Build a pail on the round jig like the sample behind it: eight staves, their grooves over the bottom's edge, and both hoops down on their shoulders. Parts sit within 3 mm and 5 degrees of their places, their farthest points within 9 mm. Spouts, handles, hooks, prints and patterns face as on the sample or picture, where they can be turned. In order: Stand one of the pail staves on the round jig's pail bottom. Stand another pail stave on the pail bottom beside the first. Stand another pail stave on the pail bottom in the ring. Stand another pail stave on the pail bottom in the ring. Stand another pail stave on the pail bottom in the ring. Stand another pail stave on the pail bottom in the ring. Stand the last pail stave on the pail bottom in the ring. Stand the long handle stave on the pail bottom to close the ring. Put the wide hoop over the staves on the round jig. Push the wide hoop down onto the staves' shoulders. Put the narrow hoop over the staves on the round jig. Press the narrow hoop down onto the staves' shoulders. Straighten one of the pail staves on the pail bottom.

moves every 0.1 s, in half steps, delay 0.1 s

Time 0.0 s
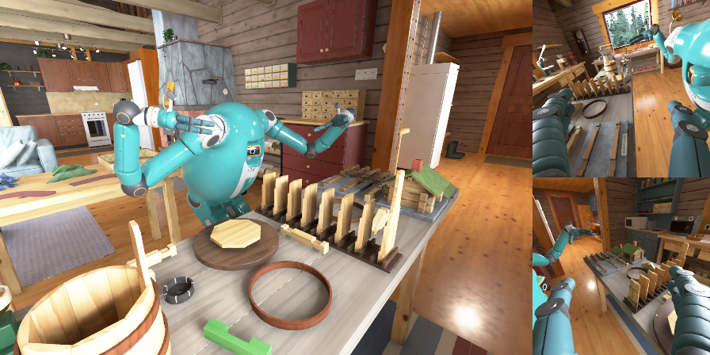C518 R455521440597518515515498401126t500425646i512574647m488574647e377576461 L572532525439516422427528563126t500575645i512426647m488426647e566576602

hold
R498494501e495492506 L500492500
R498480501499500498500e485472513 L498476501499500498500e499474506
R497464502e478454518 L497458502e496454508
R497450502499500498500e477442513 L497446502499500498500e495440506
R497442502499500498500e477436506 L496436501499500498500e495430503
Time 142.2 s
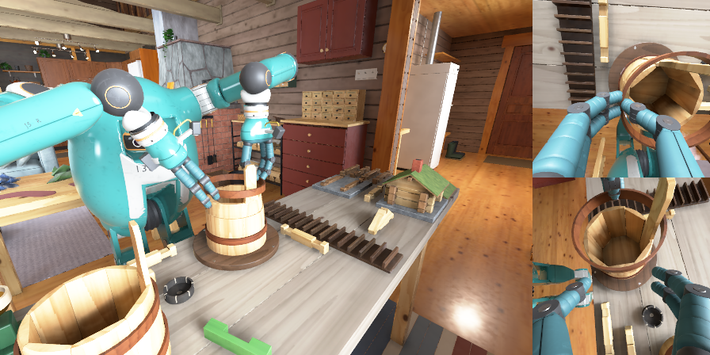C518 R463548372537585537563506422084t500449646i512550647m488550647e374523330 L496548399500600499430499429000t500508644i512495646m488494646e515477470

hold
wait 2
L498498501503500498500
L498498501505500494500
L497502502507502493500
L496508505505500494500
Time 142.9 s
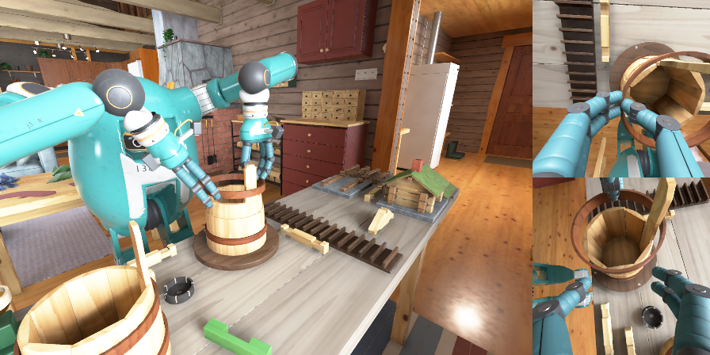C518 R463548372537585537563506422084t500449646i512550647m488550647e374523330 L495548400502600501430502429000t500508644i512495646m488494646e515477469

L498510504
L500508500502500499500
L500506500
hold
hold
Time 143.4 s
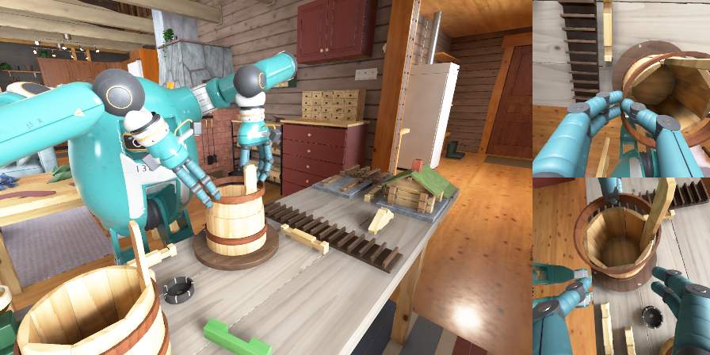C518 R463548372537585537563506422084t500449646i512550647m488550647e374523330 L495550400505600504430506429000t500508644i512495646m488494646e514477467

L500500500
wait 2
L500504500
L500508500
L500510500498500501500
L499508498
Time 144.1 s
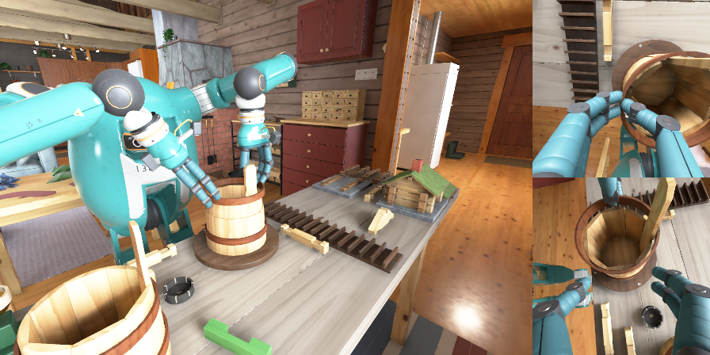C518 R463548372537585537563506422084t500449646i512550647m488550647e374523330 L495551400504600504430506429000t500508644i512495646m488494646e514478467

hold
L500502500
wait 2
R505500504 Lt500479488i500518490m500518491
R511500509 Lt500493496i500507497m500506497
R512502511 Lt500501500i500499500m500499500
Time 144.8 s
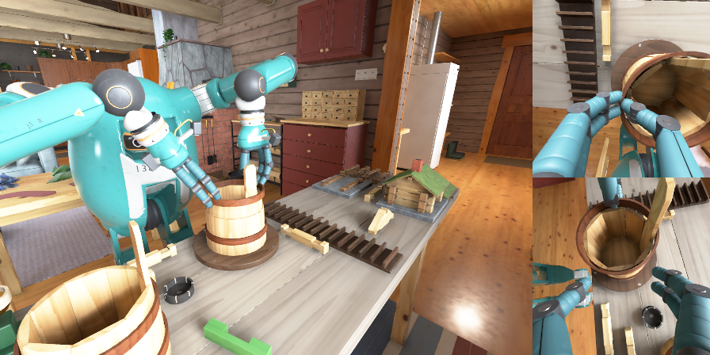C518 R464548372537585537563506422084t500449646i512550647m488550647e374523330 L495552400504600503430505429000t500508644i512495646m488494646e515478467

R508502509 L500500500500502500500t500502500i500498500m500498500
R506500505 L500496500497506499500t500503500i500497500m500497500
L500492500496512501500t500503500i500496500m500496500
R501500502 L501488502491522501500t500513500i500486500m500487500
R501500502 L499488503487530502500t500520501i500479500m500480500
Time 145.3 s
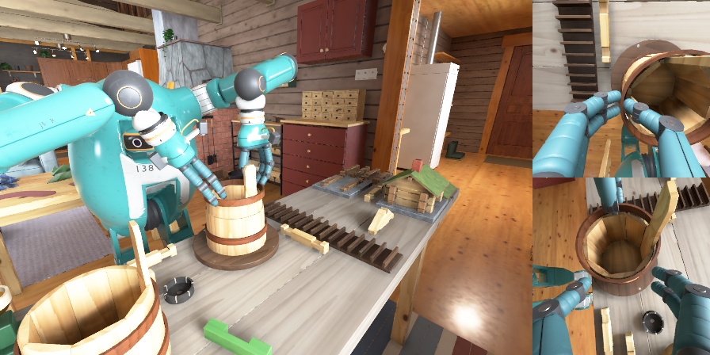C518 R466548374537585537563506422084t500449646i512550647m488550647e377523330 L495551400504600501426504432004t500512645i512491647m488490646e515478468

L499490503485534503500t500526501i500474500m500474500
L499496503485536503500t500527500i500472500m500472500
L501498502485536503500t500522500i500476500m500476500
L501498502485536503500
L501498504485536503500
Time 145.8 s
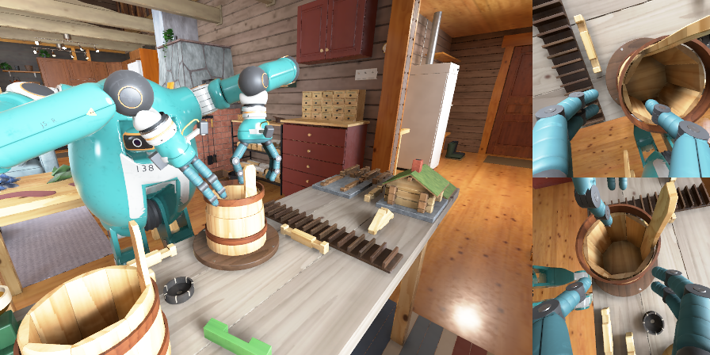C518 R466548374537585537563506422084t500449646i512550647m488550647e377523331 L495549400501599487409495458072t500546646i512457647m488457647e517479477

L502498503485536503500e505506535
L501500502485536503500
L501500502483534504500
L499502503486534505500
L501500502485536503500
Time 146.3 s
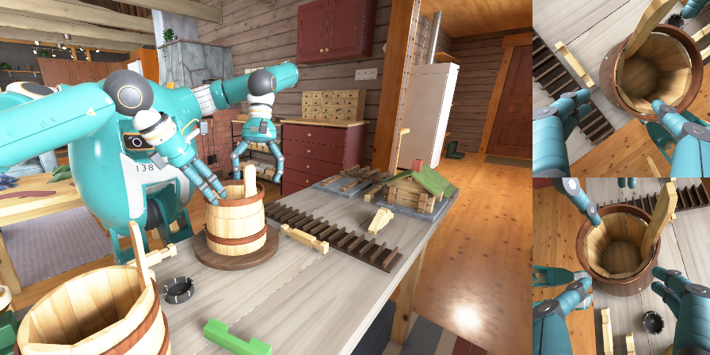C518 R466548374537585537563506422084t500449646i512550647m488550647e377523331 L495549401492596474401490491085t500552646i512450647m488450647e519482486

L501498502485536503500
L501500502485536503500
L501500502485536503500
L501500502485536503500
L503498501483536504500
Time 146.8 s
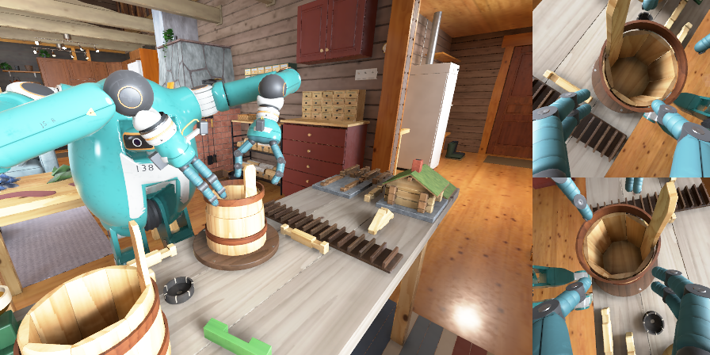C518 R466548374537585537563506422084t500449646i512550647m488550647e377523331 L495549401480592466404489526085t500552646i512449647m488450647e520487493

L501500502485536503500e501512516
L501500502485534503500
L503500501485532503500
L500502500490524502500
L500502500494516502500
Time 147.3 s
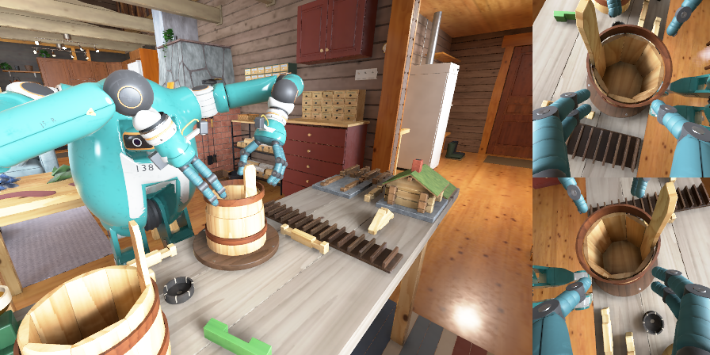C518 R466548374537585537563506422084t500449646i512550647m488550647e377523331 L495549401466586462417492556085t500552646i512449647m488450647e520491497

L500502500497510499500
hold
hold
L500500500498500501500
hold
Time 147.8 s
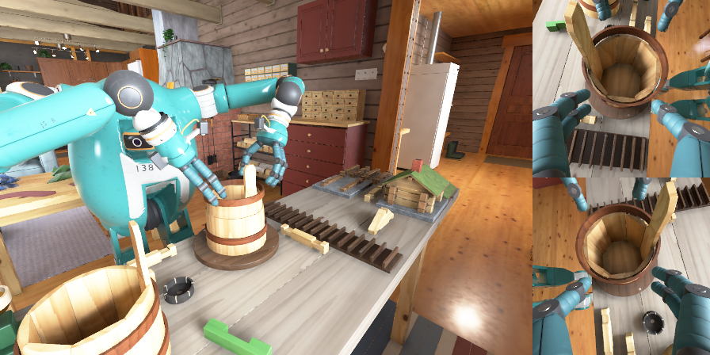C518 R466548374537585537563506422084t500449646i512550647m488550647e377523331 L495549401463585462422494563085t500552646i512449647m488450647e521492497

hold
hold
R506504505499500498500 L492504496
R512508514 L486506490497500499500
R512510514 L485506489
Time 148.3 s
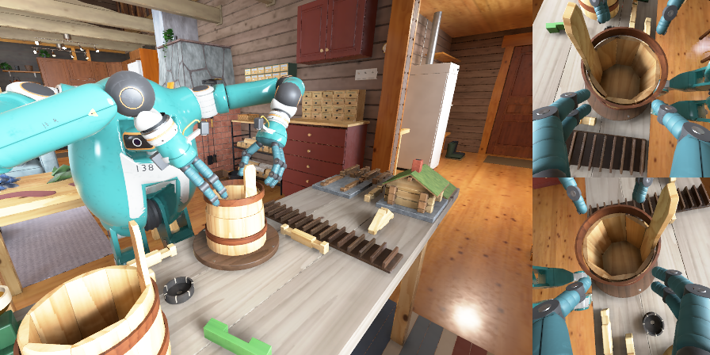C518 R467549375538585536563505422084t500449646i512550647m488550647e377523331 L494549401463584461422494563085t500552646i512449647m488450647e521492497

R508508509 L490506492
R505508504 L494508495
R501510502 L498510497
R500510500 L500510500501500502500
R500510500 L501510502
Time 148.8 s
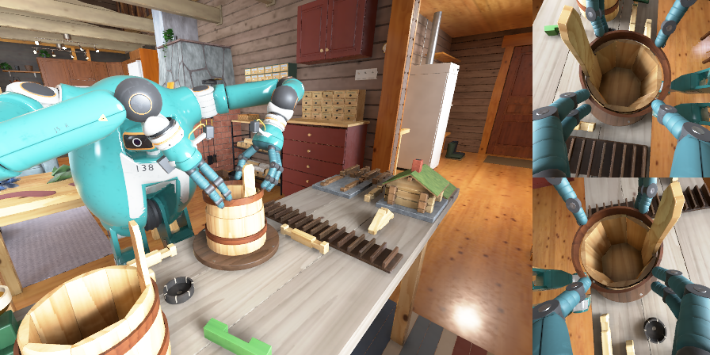C518 R468551377538585536563505422085t500449646i512551647m488550647e379525332 L492551399463584460422495563086t500552646i512449647m488450647e521494495

Li500501500
R501506502
Li500502500
R501502502 Lt500499500
L498502501
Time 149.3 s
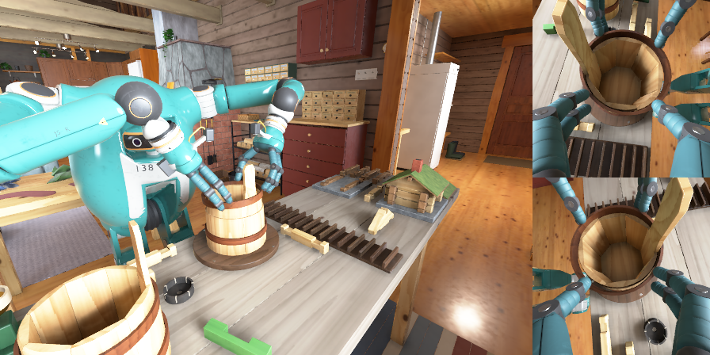C518 R468552377538585536562505422085t500448646i512552646m488550647e379526332 L493552399462584461422495563086t500552646i512448646m488450647e521494495

R499498503i500498500 L498500501
R499494503 L498496501502500499500t500499499i500503500
R498492501503500501500 L497492502503500501500
R497490502504500502500 L494490502504502502500
R497492502505500504500 L494492502505502504500
R499498503506500505500 L497498499506500505500t500501501
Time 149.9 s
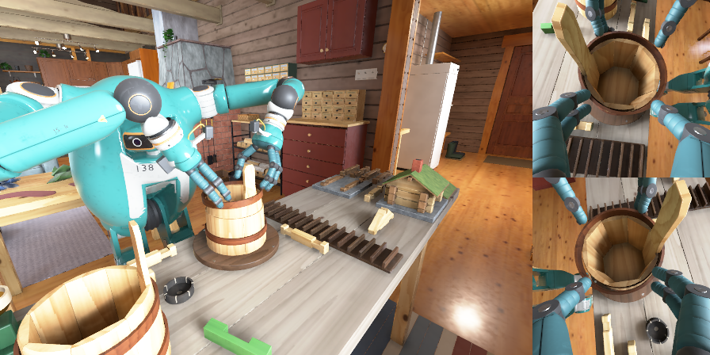C518 R468550377537585538562507422084t500449646i512550646m488550647e379525332 L492550399462584463423493563084t500551645i512450646m488450647e521494495

R501504502503500505500i500501500 L500504500
R502506499 L502508499502500503500
R503504498501500502500 L502508499i500502501
R503506498 L501508497
L502508499
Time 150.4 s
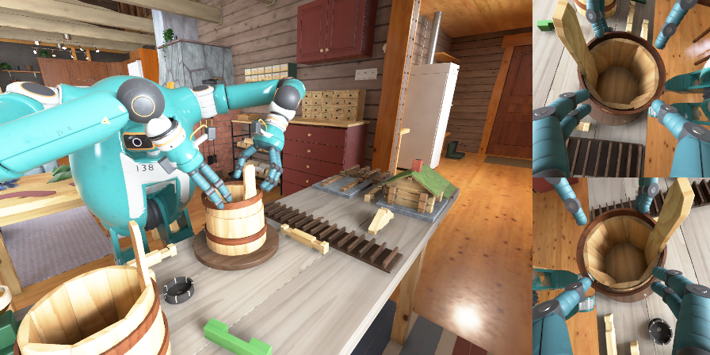C518 R468551378535585540562511422085t500449646i512550646m488550647e380525332 L492551399459584464423489563086t500552646i512449646m488450647e521494493

R501504497
hold
hold
hold
hold
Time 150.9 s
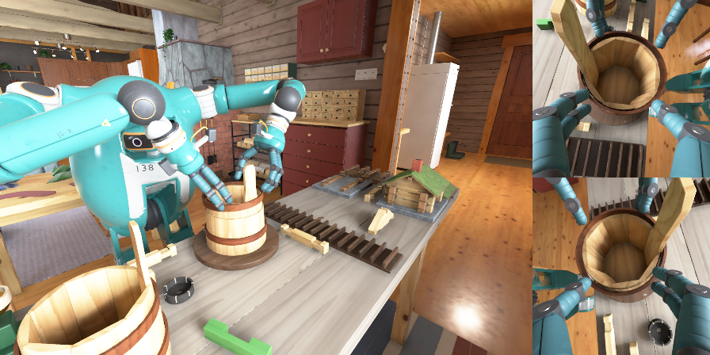C518 R468552377535585540562511422085t500449646i512551646m488550647e380526332 L492552399459584464423489562086t500552646i512449647m488450647e521495493

hold
R500498500
Li500504501
hold
Li500504500
hold
R500500500497500499500 L497502499500500500500
R500500500496500498500 L496502498498500497500i500504500
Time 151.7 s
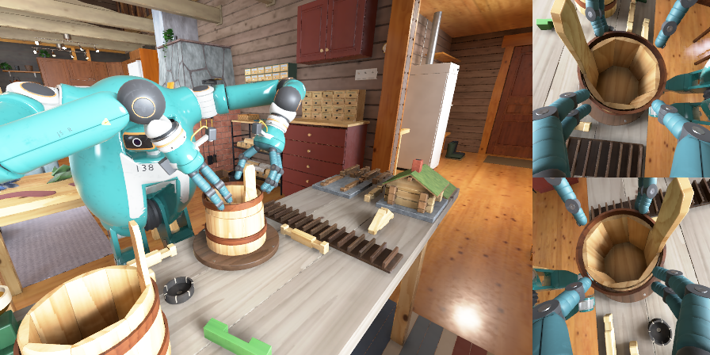C518 R469551377535585540562511422085t500449646i512551646m488550647e380525332 L492552399459584464423489562086t500552646i512449647m488450647e521495493

R497502499495500496500 L495504496495500496500
R497504499497500495500 L496504498496502498500
R499506498498500497500 L499506498499502498500i500504500
R502506499 L500510500e499496498
R503508501 L501510502
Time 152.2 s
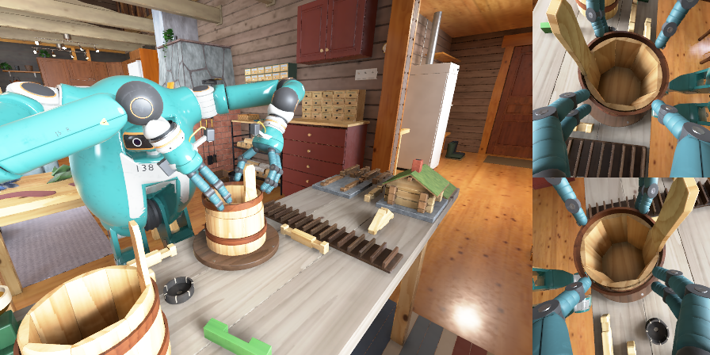C518 R468552377537585537562507422085t500449646i512551646m488550647e379526332 L492552398462584462422493563086t500552646i512449646m488450647e521495494

R503508501 L502512503i500505501
R501508502
R500506500i500499501 L501510502t500499500
hold
Ri500499500 L500504500
Lt500498499
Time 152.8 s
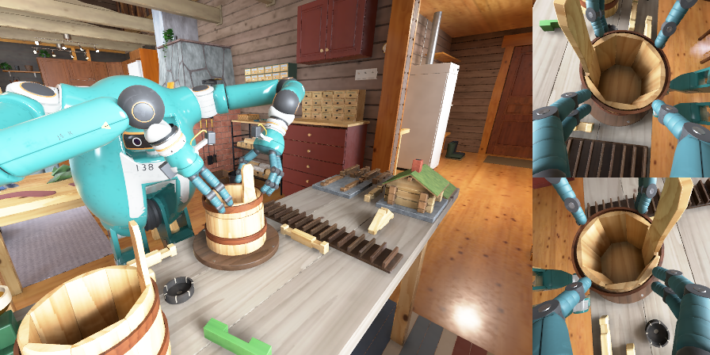C518 R469554377537585537562506422084t500449646i512550647m488550647e379526332 L493554399462584462422493563085t500552646i512451647m488450647e521494494

L500506500i500502500
R498504497 L500508500501500502500
R496506498499500503500 L498512501499500503500
R497508499 L498514501i500502501
R501508502499500503500 L497516499t500499501i500502501
R503510501 L498516497501500502500i500502501
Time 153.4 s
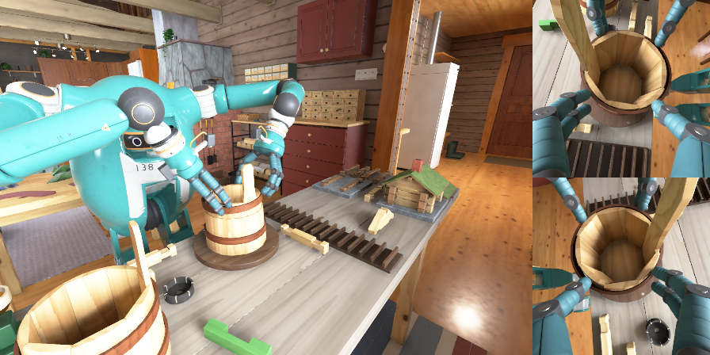C518 R468555377536586536562507422085t500449646i512551646m488550647e379526332 L493555399461583461422493563085t500552645i512449646m488450647e521495495

R501508502 L496512498
Ri500499501 L496508498
L498506497500502500500
L499506498i500505501
hold
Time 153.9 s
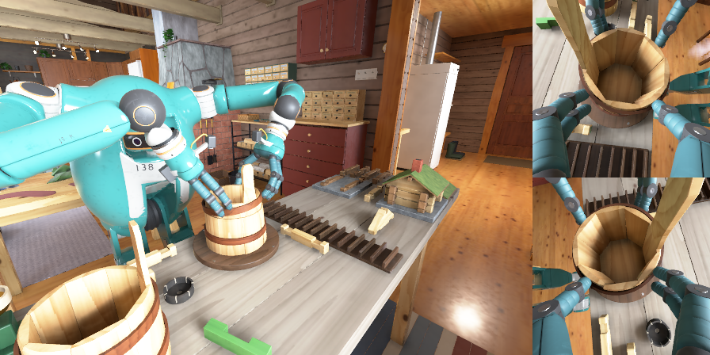C518 R468556377536586536562507422085t500448646i512552646m488550647e379527333 L493557399460583461423492563087t500552645i512448647m488450647e521496494

R500504500 L500504500
R498500497i500498501 L504502502i500506500
R495498493 L506498505t500497501
R493494493501500497500 L506492505499500496500
R495490496501500494500i500499500 L503486505500500493500
R497488499500500493500i500500499 L497482499502500492500
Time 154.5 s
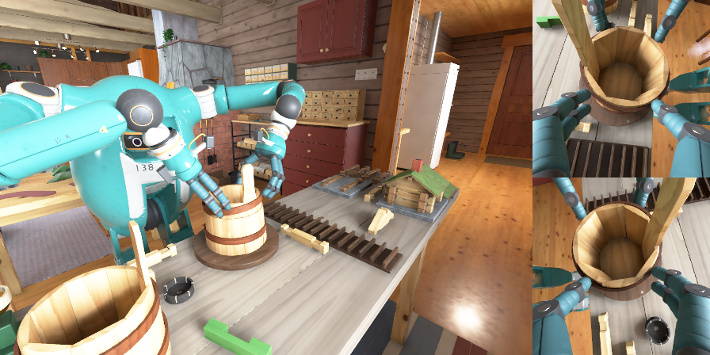C518 R467555376537586536562506422084t500448646i512550647m488550647e378527332 L494556400461584461423493563083t500551646i512451647m488450647e521496495

R499490503501500494500 L495484496500500493500t500501500i500501500
R501494504501500497500 L492490496t500502499i500498500
R503498505i500501500 L492496496i500497500
R505500507 L494500495i500497500
R503500505 L495500496
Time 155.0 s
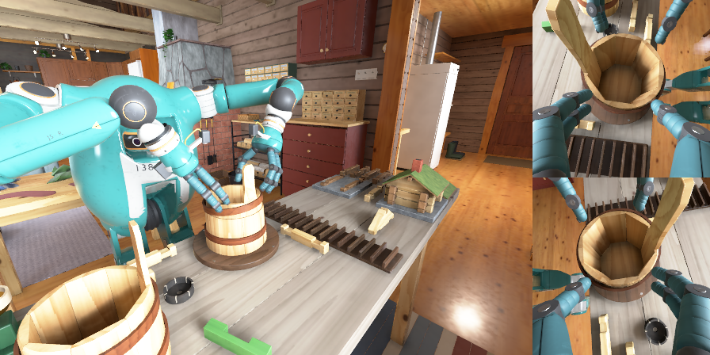C518 R467553376540584537562504422085t500448646i512550647m488550647e376527332 L492553399465585461422496563083t500551646i512452647m488450647e521493495

hold
Li500499500
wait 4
R500502500
hold
hold
hold
R500504500501498502500 L500504500501500502500
R500506500501498504500 L499510498502500503500
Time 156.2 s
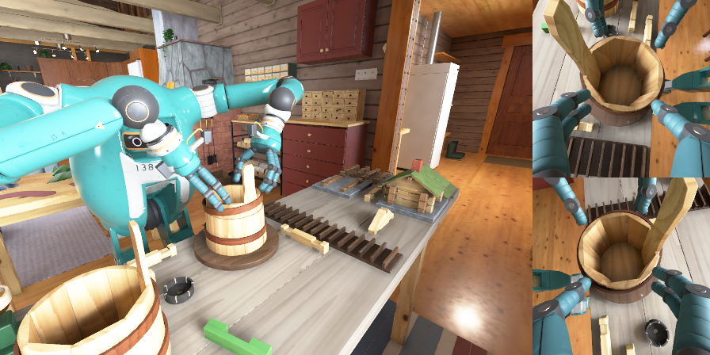C518 R468553377540584537563504422085t500448646i512550647m488550647e377527332 L491553399464585462422496563085t500551645i512450647m488450647e521493494

R500506500501500504500 L502512499502500503500
R500506500501500504500 L503510501501500504500
R500506500501500504500 L501510502501500504500
R500506500 L498510501i500501500
R503506501 L497512499
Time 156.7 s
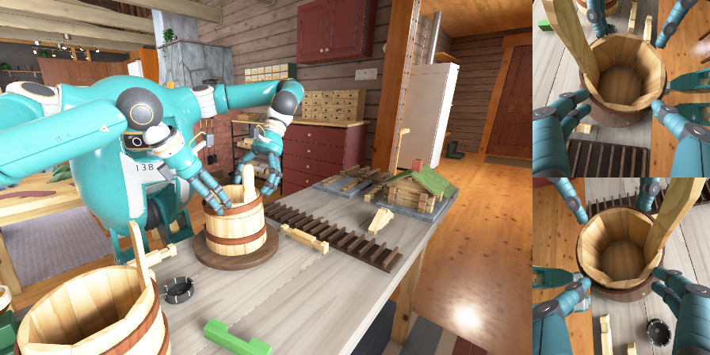C518 R468555377536585537563507423085t500448646i512550647m488550647e378527332 L492555399462584462422493563086t500551645i512448646m488450647e521495494

R504508502 L497512499501500502500
R505508504 L498510497i500504500
R505508504 L498508497i500505501
L496508498i500506501
R502508503i500497501 L496508498t500498501i500506501
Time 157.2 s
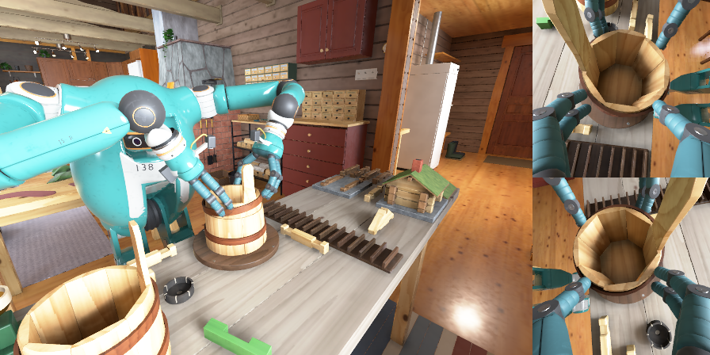C518 R469556377537585537563507422086t500448646i512553646m488550647e379527333 L492556398462584462422493562088t500553645i512446646m488450647e521496493

Ri500496501 Li500505501m500501500
R502508503 Lt500493501i500506501m500504500
Rt500501500i500495501 Lt500492501
L498506497
Ri500494501 Li500507501m500502500
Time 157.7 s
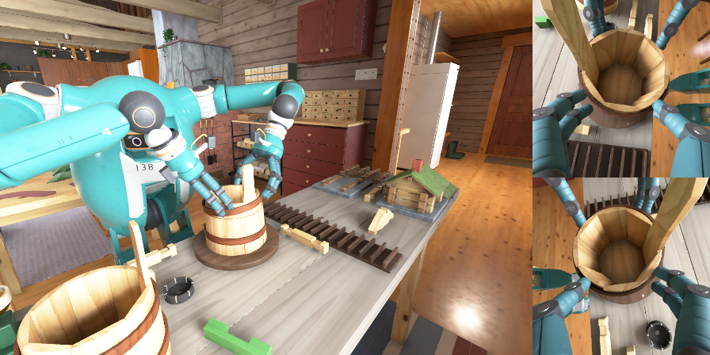C518 R469556377537585537563506422087t500448645i512553646m488550647e379528333 L492557399461584462422492563087t500553645i512445646m488453647e521496493

R499504498 L503504501500500500500
R497502495i500493501 L508500504t500493500
R492498491500500500500t500502500 L510494508499500496500t500493500i500508501m500501500
R490494490501500497500 L512488511500500493500m500502500
R492486491t500501500 L511482509i500504500m500501500
R493480493i500502500 L507480507t500495500i500504500m500503500
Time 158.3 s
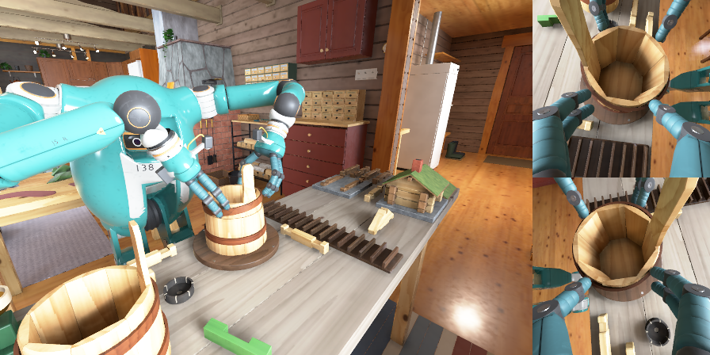C518 R467555376538585537563506422083t500449645i512547647m488550647e377528332 L494555400463585462422494562077t500547646i512452647m488454647e521495495

R494480495t500499500i500504499 L504486502502498499500t500494500i500505500m500504500
R497486495 L502494499502496499500t500497500i500506500m500507500
R498492497 L498498494505494497500t500491500i500511500m500512500
R499496498i500501500 L500496493507490495500t500489500i500512500m500512500
R499498498 L500494490510486493500t500488500i500512500m500512500e498478480
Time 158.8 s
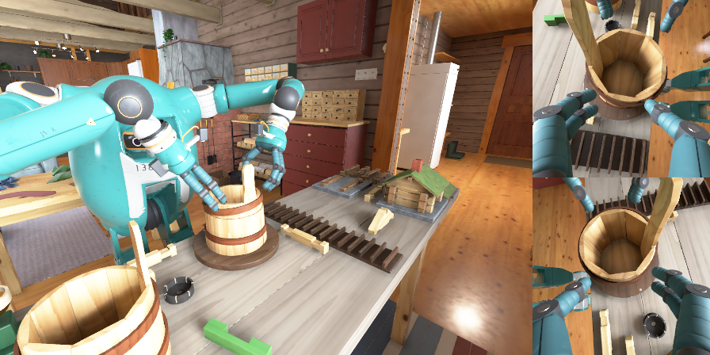C518 R466551374538585537563506422085t500448645i512550646m488550647e376525331 L495552401465586463420494560063t500541646i512460647m488462647e521493495

L499494488513482491500t500488500i500513500m500512500
L497492485515478490500t500488500i500513500m500512500
L498492487513480491500t500487500i500513500m500512500
L500494493508488494500t500488500i500513500m500512500
L501498497t500488496i500510497m500509497
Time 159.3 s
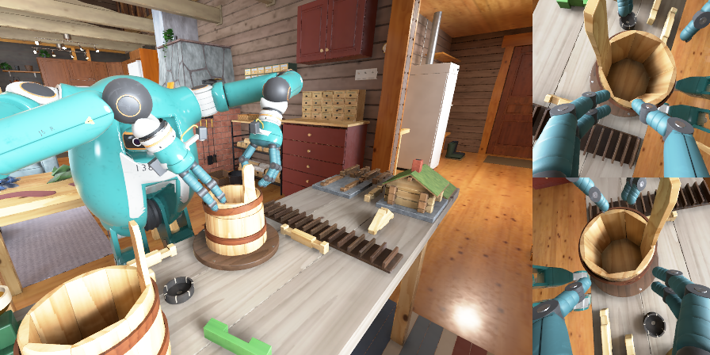C518 R466551374538585537563506422085t500448645i512551646m488550647e376525331 L495550398477592468411494546025t500521646i512479647m488480647e520488489

Lt500497500i500504500m500503500
R500500500 L500500500500500500500t500494498i500505498m500505498
L499500498503496498500t500501502i500501501m500501501
L498500494507492495500t500493498i500506498m500505499
L499502488510484493500t500502501i500500501m500499501
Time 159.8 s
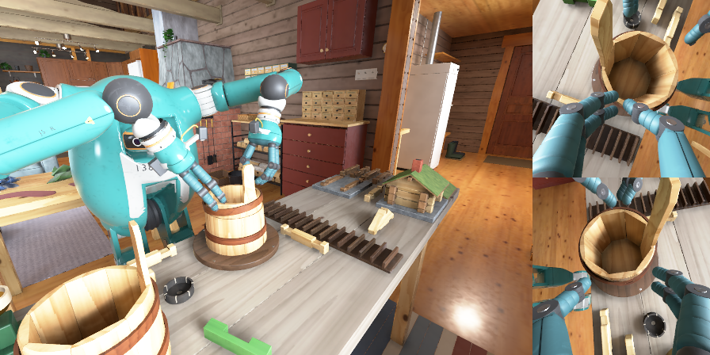C518 R466551374538585537563506422085t500448645i512551646m488550647e376525331 L495550397480593470410494543005t500511644i512489646m488489645e520487487

L500502483515476490500
L501502480519472489500
L500502478521470488500
L498504480521470485500i500499500
L498504480521470485500
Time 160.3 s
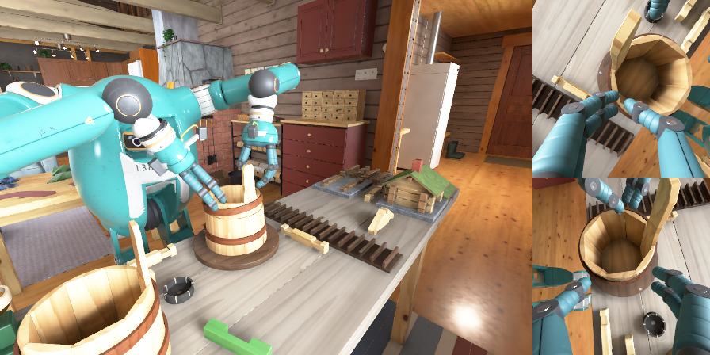C518 R466551374538585537563506422085t500448645i512551646m488550647e376525331 L495550393493598481402497522007t500512645i512489647m488488646e518483475

L501502480520472486500
L499502481518474490500
L498502487512482492500
L500502493507490495500
L502500496503494498500
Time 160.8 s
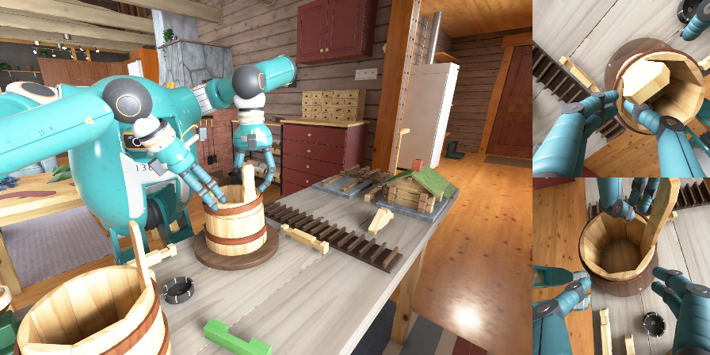C518 R466551374538585537563506422085t500448645i512551646m488550647e376525331 L495551389505600498400505498007t500513645i512488647m488488646e513481460

hold
L499500498502498499500
hold
hold
hold
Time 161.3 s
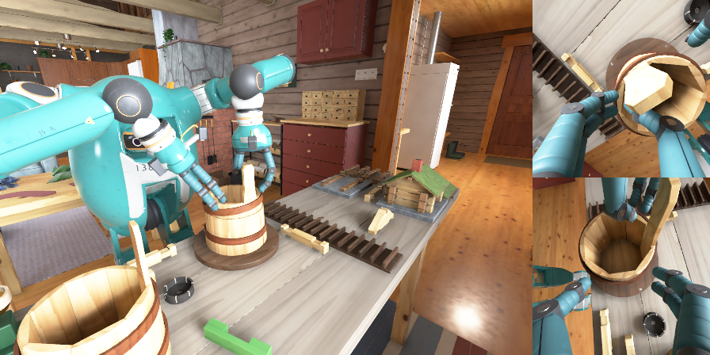C518 R466551374538585537563506422085t500448645i512551646m488550647e375525331 L495551388507600500400507495007t500513645i512488647m488488646e512480458

L500506500500504500500
L497508499500506500500
L497510499
L499508498
L500510500
